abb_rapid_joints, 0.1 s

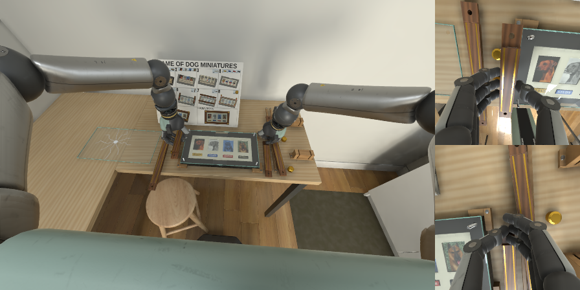R joints 92 35 -115 92 -56 -14 -123, 623 -196 31, 30 2 -95, -1 -100 -2, 0, tips 0 -6 142, 23 1 145, 0 9 147, -23 3 146. L joints 98 35 -114 93 -70 6 -121, 556 211 70, 0 0 -100, 1 -100 0, 22, tips 0 21 144, 23 -19 146, 0 -19 146, -23 -19 146. Torso joints 709. Base. Head 4 54. Camera 129 5 645, 58 4 -82, 7 -100 0
T_ROB_R: MoveAbsJ [92.5,34.6,-114.9,92.4,-55.9,-13.5,-122.7], vmax, fine, tool0;
T_ROB_R: g_MoveTo 0.0;
T_ROB_R: Set_thumb [0.0,-6.2,142.3];
T_ROB_R: Set_index [23.0,1.4,145.4];
T_ROB_R: Set_middle [0.0,8.9,147.5];
T_ROB_R: Set_ring [-23.0,2.7,145.5];
T_ROB_L: MoveAbsJ [98.5,34.8,-114.4,93.4,-69.8,5.7,-121.4], vmax, fine, tool0;
T_ROB_L: g_MoveTo 22.3;
T_ROB_L: Set_thumb [0.0,20.8,144.1];
T_ROB_L: Set_index [23.0,-19.2,146.1];
T_ROB_L: Set_middle [0.0,-19.2,145.9];
T_ROB_L: Set_ring [-23.0,-18.8,146.2];
Set_torso [709.0];
Set_base [0.0,0.0,0.0];
Set_head [4.0,54.5];

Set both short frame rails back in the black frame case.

T_ROB_R: MoveAbsJ [92.8,35.7,-115.3,95.6,-56.0,-14.8,-121.1], vmax, fine, tool0;
T_ROB_R: g_MoveTo 0.2;
T_ROB_R: Set_thumb [0.0,2.8,137.3];
T_ROB_R: Set_index [23.0,-2.6,143.4];
T_ROB_R: Set_middle [0.0,1.0,144.5];
T_ROB_R: Set_ring [-23.0,-2.3,143.5];
T_ROB_L: MoveAbsJ [98.5,34.8,-114.4,93.4,-69.9,5.7,-121.4], vmax, fine, tool0;
T_ROB_L: g_MoveTo 7.3;
T_ROB_L: Set_thumb [0.0,-1.4,135.0];
T_ROB_L: Set_index [23.0,-6.5,141.3];
T_ROB_L: Set_middle [0.0,-8.0,142.3];
T_ROB_L: Set_ring [-23.0,-4.2,140.5];
Set_base [0.1,-0.1,0.0];
Set_head [3.9,54.4];
